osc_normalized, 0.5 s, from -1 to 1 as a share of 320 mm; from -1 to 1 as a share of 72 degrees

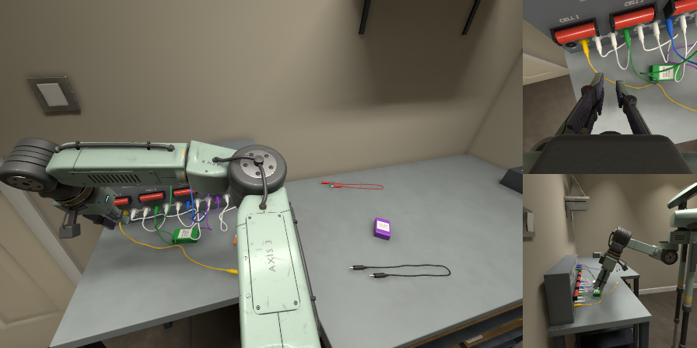R 545 497 120, 41 14 -90, 29 -96 -1, 20. Base. Camera 243 24 518, 82 23 -53, 27 -96 0

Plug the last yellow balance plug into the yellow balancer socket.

[-0.135, -0.376, 0.163, 0.002, 0.096, -0.424, 0.66, 0.000, 0.000, 0.000]
